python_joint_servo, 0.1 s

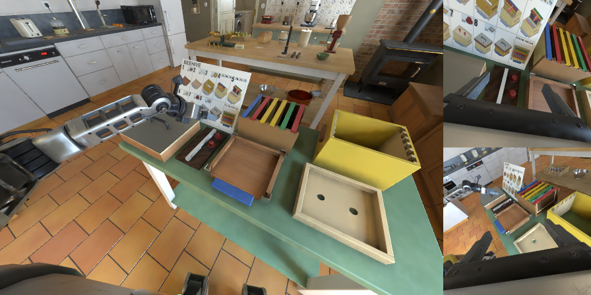R joints -19 56 71 126 -64 91 -16, 303 -355 381, 62 60 -50, 67 -74 -6, 110. L joints 57 47 -59 98 -128 51 31, 597 168 185, 68 -35 -64, -37 -92 12, 110. Torso joints 440. Base. Head 9 46. Camera 120 13 514, 69 11 -72, 15 -99 0
right.servo_j([-0.323, 0.972, 1.233, 2.205, -1.110, 1.597, -0.284])
right.gripper.move(0.110)
left.servo_j([0.998, 0.817, -1.037, 1.718, -2.226, 0.882, 0.536])
left.gripper.move(0.110)
torso.move(0.440)
base.move(0.000, 0.000, 0.000)
head.move(0.156, 0.802)

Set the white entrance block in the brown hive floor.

right.servo_j([-0.323, 0.973, 1.233, 2.205, -1.109, 1.597, -0.283])
left.servo_j([1.004, 0.815, -1.042, 1.712, -2.273, 0.916, 0.507])
head.move(0.153, 0.802)
